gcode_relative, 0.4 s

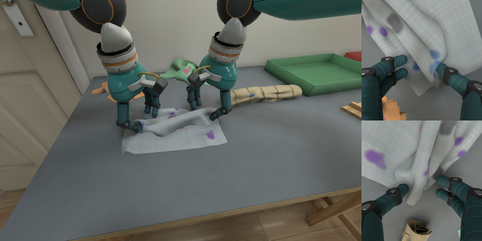R 499 -121 23, 13 10 -99, 80 58 16, 42, tips 0 -29 145, 12 30 147, -12 30 147. L 483 42 24, 13 -9 -99, -81 56 -16, 44, tips 0 31 145, 12 -30 147, -12 -30 146. Base. Head -8 42. Camera 191 -12 270, 74 -10 -67, -14 -99 0

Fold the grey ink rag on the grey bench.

T1 G91 G1 X-12.2 Y0.5 Z0.3 A0.0 B0.0 C0.0 S43.7
T1 M100 (thumb) 0.0 -2.6 0.6
T2 G91 G1 X-12.1 Y5.0 Z-0.6 A-0.6 B-0.4 C0.0 S44.6
